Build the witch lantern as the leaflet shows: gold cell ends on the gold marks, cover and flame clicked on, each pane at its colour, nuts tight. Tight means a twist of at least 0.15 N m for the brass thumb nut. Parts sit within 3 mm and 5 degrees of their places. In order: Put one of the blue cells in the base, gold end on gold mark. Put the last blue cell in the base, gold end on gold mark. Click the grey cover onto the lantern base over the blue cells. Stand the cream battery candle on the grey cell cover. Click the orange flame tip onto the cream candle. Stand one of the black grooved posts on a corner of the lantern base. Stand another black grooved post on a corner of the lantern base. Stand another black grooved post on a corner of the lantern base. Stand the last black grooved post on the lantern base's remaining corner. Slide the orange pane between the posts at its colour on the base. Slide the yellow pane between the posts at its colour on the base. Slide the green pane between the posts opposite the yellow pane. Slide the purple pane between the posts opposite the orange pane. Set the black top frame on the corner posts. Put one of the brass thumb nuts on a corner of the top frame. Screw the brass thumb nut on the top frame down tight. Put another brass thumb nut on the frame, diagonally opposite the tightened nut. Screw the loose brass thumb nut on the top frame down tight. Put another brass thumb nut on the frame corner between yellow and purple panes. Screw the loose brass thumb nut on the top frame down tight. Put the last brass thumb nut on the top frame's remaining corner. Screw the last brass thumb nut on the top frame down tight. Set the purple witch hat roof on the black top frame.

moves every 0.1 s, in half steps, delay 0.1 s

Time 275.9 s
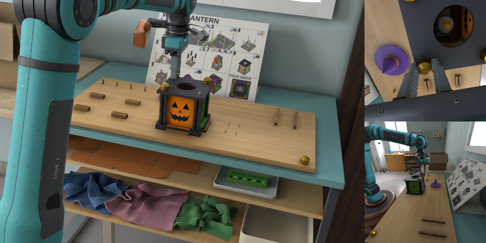C526 R500615562501600499466500406024

R499498499501648499500
R499498499501648499500
R499498499501646499500
R499498499501646499500
R499498499501646499500
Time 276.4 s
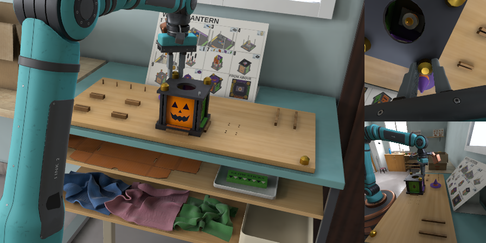C526 R500615562500600499402500481024

R499498499501646499500
R499498499501646499500
R499498499500648497500
R499498499500648497500
R499498499500648497500
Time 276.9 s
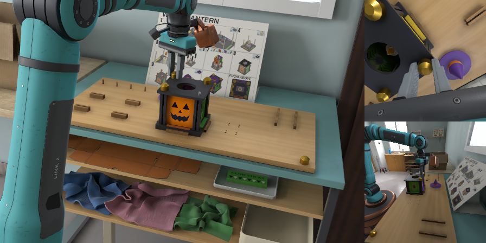C526 R500615562500600500433500574024

R499498499500646497500
R499498499499646499500
R499498499500646500500
R499498499500646500500
R499498499500648500500
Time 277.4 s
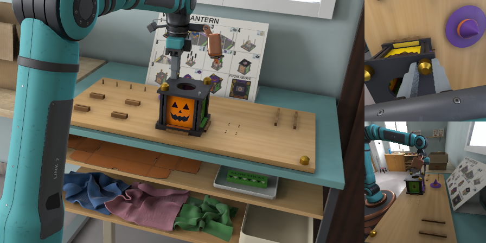C526 R500615562501600500529500596024

R499498499500648500500
R499498499500648500500
R499498499501646499500
R499498499501646499500
R499498499501618499500
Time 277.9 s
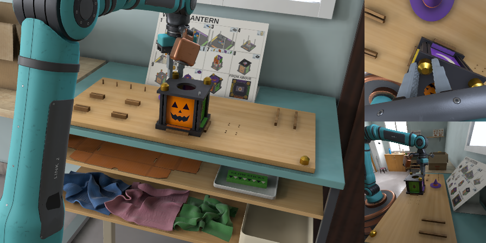C526 R500615562501600500597500525024

R499498499500574500500
hold
hold
hold
hold
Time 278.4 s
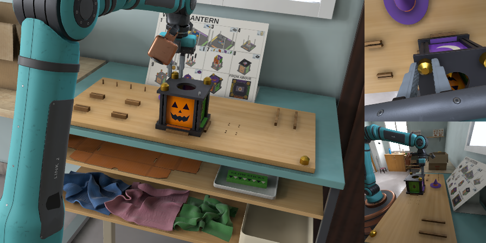C526 R500615562501600499598499482024

R499498499500500500510
hold
hold
hold
R499496499500490500500
R499496499500450500500
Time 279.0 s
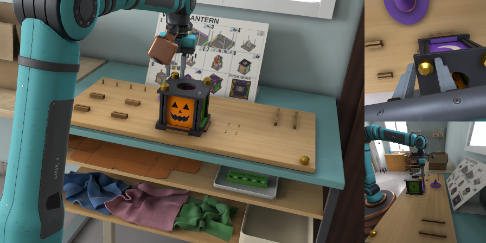C526 R500616562501600499598499483034

R499496499500406500500
R500498497500372500500
R500498497500358500500
R500498497500354500500
R499498499500354500500
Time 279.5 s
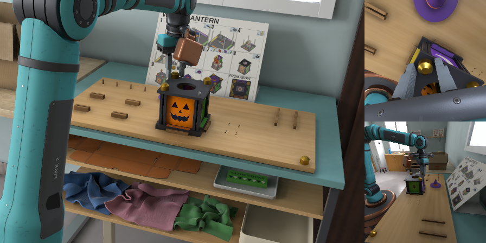C526 R500615562500600500586500550034

R499498499500354500500
R499498499500354500500
R499496499500354500500
R499496499500354500500
R499496499500354500500
